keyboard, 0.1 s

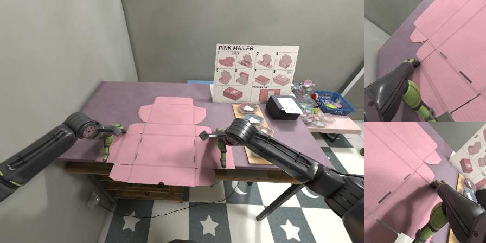R 150 561 387, 1 99 -15, -5 15 99, 96, tips 15 -36 107, 21 130 107, 5 131 107, -13 131 105, -31 125 83. L -282 561 411, -2 99 -14, -14 -15 -98, 96, tips 15 37 106, 21 -130 106, 5 -132 107, -13 -131 104, -31 -125 83. Base. Head 3 46. Camera 1369, 0 70 71, 100 0 0

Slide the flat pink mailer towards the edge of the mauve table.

-
